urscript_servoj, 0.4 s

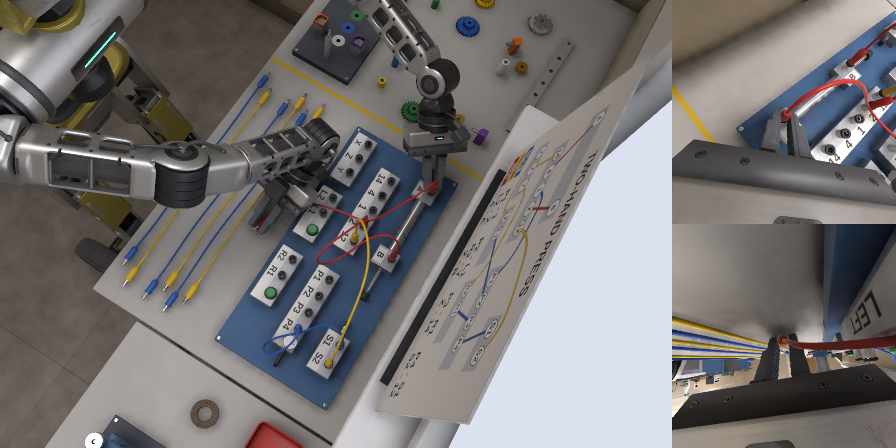R joints 83 -22 -127 48 100 -110 -12, 402 -26 16, -15 -76 -64, 98 -19 -1, 15. L joints 82 37 -96 57 119 -45 -46, 652 205 68, 41 -50 -77, -78 -63 0, 11. Torso joints 333. Base. Camera 649 -335 1163, -10 32 -94, 86 50 8
servoj([1.4554, -0.3866, -2.2166, 0.8335, 1.7527, -1.9254, -0.2017]) # right
rq_move(221) # right
servoj([1.4313, 0.6451, -1.6775, 0.9862, 2.0711, -0.7889, -0.7957]) # left
rq_move(230) # left
set_torso([0.333])
set_base([0.000, 0.000, 0.0000])

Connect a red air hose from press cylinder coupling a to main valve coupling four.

servoj([1.3711, -0.4105, -2.0945, 0.6941, 1.6109, -2.0034, -0.2265]) # right
rq_move(212) # right
servoj([1.4304, 0.6419, -1.6790, 0.9809, 2.0690, -0.7875, -0.7952]) # left
rq_move(255) # left
